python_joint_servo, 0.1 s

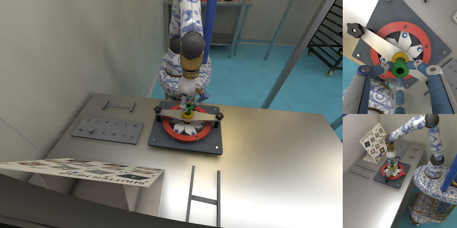R joints -20 13 -8 115 4 52 91, 438 96 159, 0 3 -100, 16 -99 -3, 34, tips 0 -25 146, 22 13 146, -21 12 146. Torso joints 559. Base. Camera 920 108 620, -67 -12 -73, -16 99 -1
arm.servo_j([-0.356, 0.224, -0.139, 2.006, 0.071, 0.908, 1.592])
arm.gripper.move(0.034)
arm.move_thumb(0.000, -0.025, 0.146)
arm.move_index(0.022, 0.013, 0.146)
arm.move_middle(-0.021, 0.012, 0.146)
torso.move(0.559)
base.move(0.000, 0.000, 0.000)

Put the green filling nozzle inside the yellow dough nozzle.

arm.servo_j([-0.355, 0.233, -0.138, 2.014, 0.073, 0.891, 1.590])
arm.gripper.move(0.019)
arm.move_thumb(0.000, -0.015, 0.143)
arm.move_index(0.010, 0.005, 0.140)
arm.move_middle(-0.009, 0.006, 0.141)
